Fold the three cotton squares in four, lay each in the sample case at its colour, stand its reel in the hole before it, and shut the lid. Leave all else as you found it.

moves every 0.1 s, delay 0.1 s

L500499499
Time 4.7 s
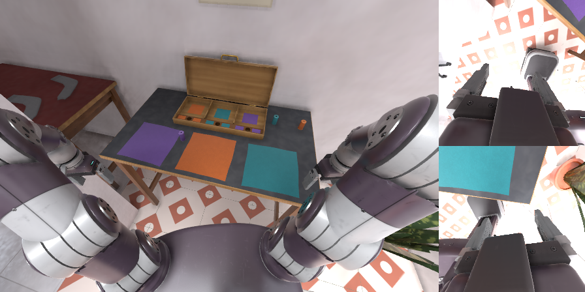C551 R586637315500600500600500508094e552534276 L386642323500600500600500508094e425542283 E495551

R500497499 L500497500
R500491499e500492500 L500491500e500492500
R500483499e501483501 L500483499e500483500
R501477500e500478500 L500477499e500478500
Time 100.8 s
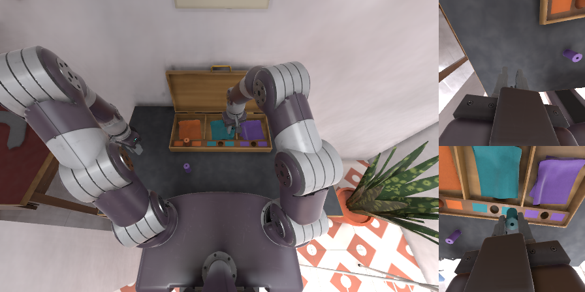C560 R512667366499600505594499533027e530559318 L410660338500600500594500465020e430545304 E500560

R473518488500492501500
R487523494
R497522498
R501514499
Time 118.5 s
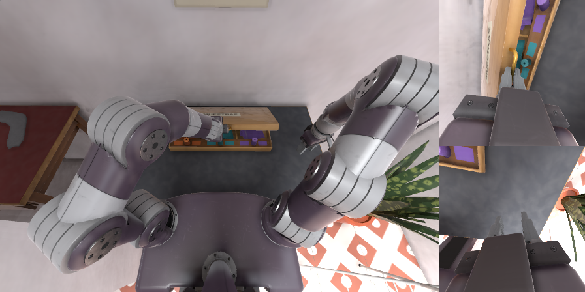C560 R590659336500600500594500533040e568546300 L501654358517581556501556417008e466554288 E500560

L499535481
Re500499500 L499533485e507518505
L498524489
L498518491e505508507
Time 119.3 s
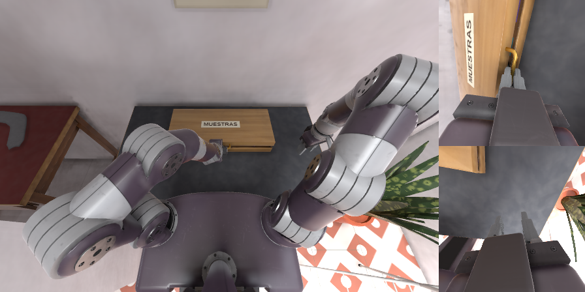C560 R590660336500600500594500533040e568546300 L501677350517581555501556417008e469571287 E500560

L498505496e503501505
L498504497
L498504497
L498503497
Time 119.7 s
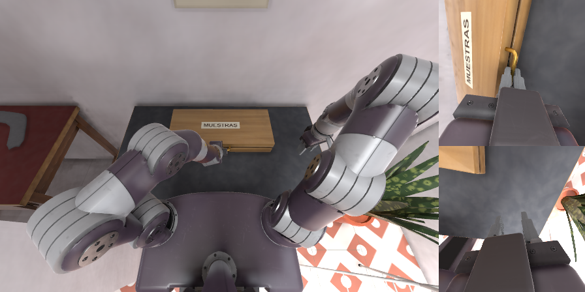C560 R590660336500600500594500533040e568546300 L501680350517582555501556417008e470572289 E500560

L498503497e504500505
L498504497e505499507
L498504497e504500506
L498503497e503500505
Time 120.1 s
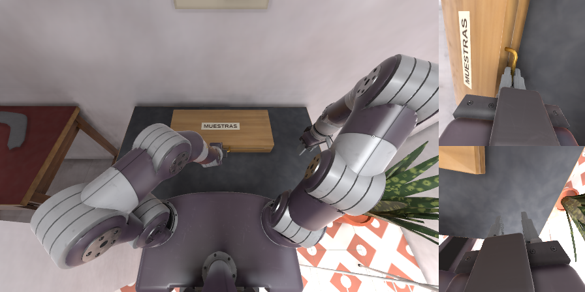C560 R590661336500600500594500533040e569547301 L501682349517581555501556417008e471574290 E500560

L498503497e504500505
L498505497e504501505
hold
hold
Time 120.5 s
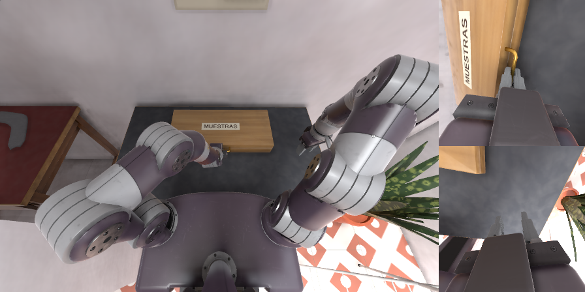C560 R590661337500600500594500533040e569547302 L501683350517581556501557418008e472575292 E500560

hold
hold
L498505496498501501516
L497503495
Re497503496 L497495494e502491502
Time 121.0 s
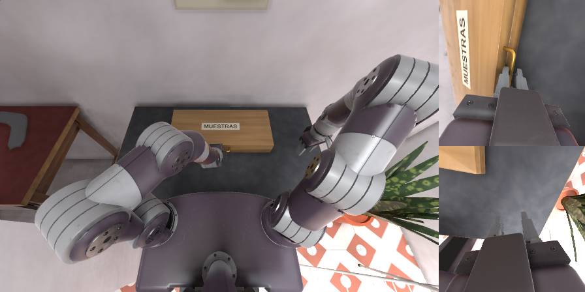C560 R590661336500600500594500533040e569547301 L500684348517582555500556417024e472575292 E500560

Re498503497 L496484491e502481500
Re500502499 L493480487e499476495
Re500501500 L490477486500499501500e497474494
Re500502500 L484481487495496501500e495474497
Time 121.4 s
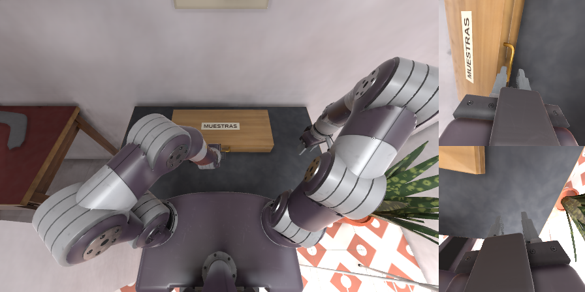C560 R590660336500600500594500533040e568547301 L498677344517582555500556417024e472567291 E500560

L479484488489493500500
L475487490486491499500
L473488491486490499500
L472488491486489500500
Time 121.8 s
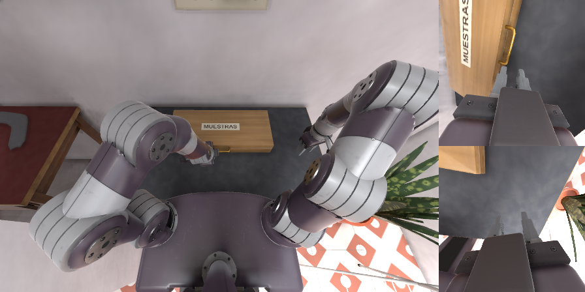C560 R590661337500600500594500533040e568548300 L489671339512590543509542410024e467557289 E500560

L473489491486489500500
L476491492487490499500
L478491494489491500500
L480491494490492499500
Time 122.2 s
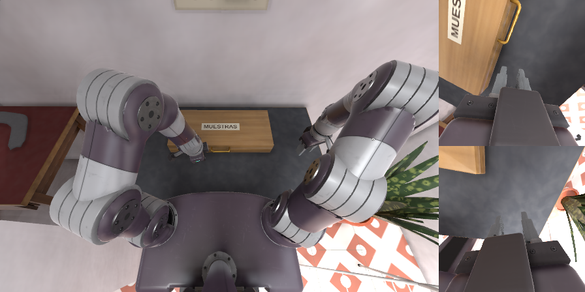C560 R590661336500600500594500533040e568548300 L478666336508596526524523406024e464547295 E500560

L481493493490492499500
L482494493490492500500e490493508
L481495492489492500500
L476492490489491500500
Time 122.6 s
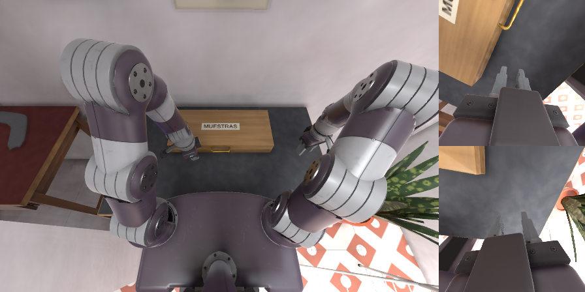C560 R590661336500600500594500533040e568548300 L471662333509599512534509406024e461540301 E500560

L483494493493493500500
L493498497497497500500
L498500500499499500500
hold
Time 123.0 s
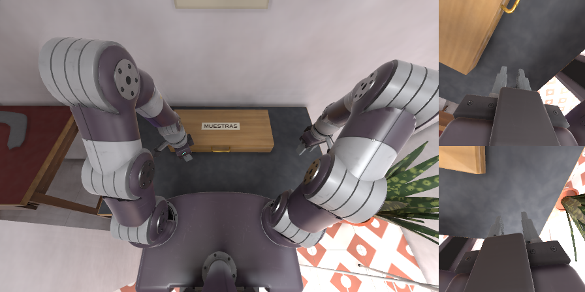C560 R590660336500600500594500533040e568548300 L466660332508600504541500409024e457539301 E500560

hold
hold
hold
hold
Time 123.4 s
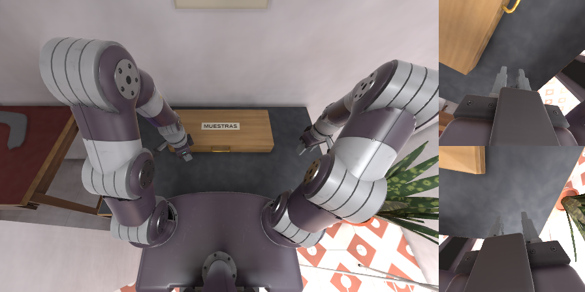C560 R590660336500600500594500533040e568548300 L466660332508600504542500409024e457539301 E500560

hold
hold
hold
hold
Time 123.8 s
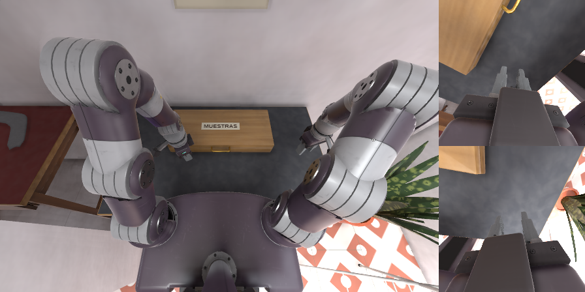C560 R590660336500600500594500533040e568548300 L466660332508600504542500409024e457539301 E500560

done
